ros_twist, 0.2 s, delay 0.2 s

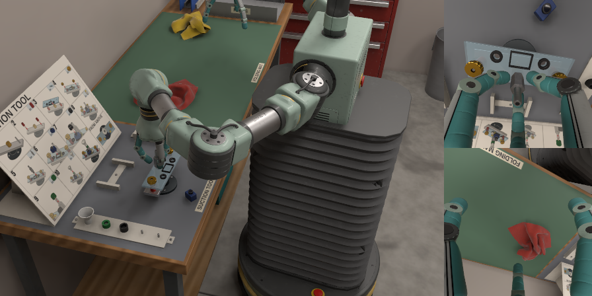R 410 -191 1059, 0 0 -100, 0 100 0, 142, tips 0 -82 147, 71 41 147, -71 41 147. L 396 402 894, 0 0 -100, -70 71 0, 27, tips 0 22 147, 19 -11 147, -19 -10 147. Base. Camera -156 1327 1784, 28 -73 -63, -93 -36 0

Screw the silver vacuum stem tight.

right_twist: {linear: {x: 0.000, y: 0.000, z: 0.000}, angular: {x: 0.00, y: 0.00, z: 0.00}}
right_gripper: {position: 0.142}
right_thumb: {thumb_x: 0.000, thumb_y: 0.000, thumb_z: 0.000}
right_index: {index_x: 0.000, index_y: 0.000, index_z: 0.000}
right_middle: {middle_x: 0.000, middle_y: 0.000, middle_z: 0.000}
left_twist: {linear: {x: 0.000, y: 0.000, z: 0.000}, angular: {x: 0.00, y: 0.00, z: -0.33}}
left_gripper: {position: 0.016}
left_thumb: {thumb_x: 0.000, thumb_y: -0.005, thumb_z: 0.000}
left_index: {index_x: 0.000, index_y: 0.000, index_z: 0.000}
left_middle: {middle_x: 0.000, middle_y: 0.000, middle_z: 0.000}
cmd_vel: {linear: {x: 0.000, y: 0.000}, angular: {z: 0.00}}
